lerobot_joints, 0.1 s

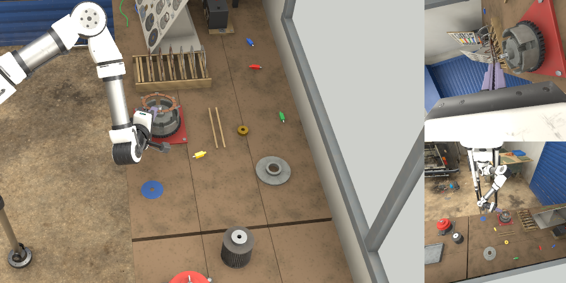R joints -40 111 131 121 126 111 -66, 687 176 926, 28 92 -28, -8 -27 -96, 2. Torso joints 660. Base. Camera 758 -1023 2274, 6 63 -78, 100 -2 6
{"j1.pos": -40.4, "j2.pos": 110.7, "j3.pos": 131.3, "j4.pos": 121.3, "j5.pos": 125.8, "j6.pos": 111.4, "j7.pos": -65.5, "grip.pos": 2, "t1.pos": 659.6, "forward.pos": 0.0, "left.pos": 0.0, "turn_left.pos": 0.0}

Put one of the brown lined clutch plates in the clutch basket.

{"j1.pos": -39.6, "j2.pos": 108.7, "j3.pos": 132.5, "j4.pos": 120.1, "j5.pos": 126.8, "j6.pos": 111.3, "j7.pos": -66.5, "grip.pos": 0, "t1.pos": 659.5, "forward.pos": 0.0, "left.pos": 0.0, "turn_left.pos": 0.0}
